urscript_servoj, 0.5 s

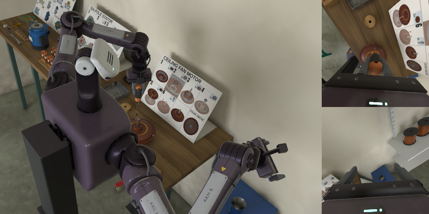R joints 81 112 -53 127 -60 -3 -39, 465 -461 426, 81 -9 -57, -34 -88 -33, 110. L joints 124 50 -125 106 -76 20 23, 468 258 230, -2 -3 -100, 88 -48 0, 31. Torso joints 819. Base. Camera -334 -700 1266, 53 52 -67, 75 -65 9
servoj([1.4089, 1.9596, -0.9257, 2.2167, -1.0501, -0.0588, -0.6867]) # right
rq_move(0) # right
servoj([2.1651, 0.8812, -2.1733, 1.8564, -1.3306, 0.3472, 0.4072]) # left
rq_move(182) # left
set_torso([0.819])
set_base([0.000, 0.000, 0.0000])

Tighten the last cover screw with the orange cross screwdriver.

servoj([1.4089, 1.9605, -0.9274, 2.2171, -1.0483, -0.0591, -0.6873]) # right
servoj([2.1035, 0.9111, -2.0973, 1.8426, -1.3607, 0.2900, 1.2450]) # left
rq_move(204) # left
set_base([0.000, 0.000, 0.0001])
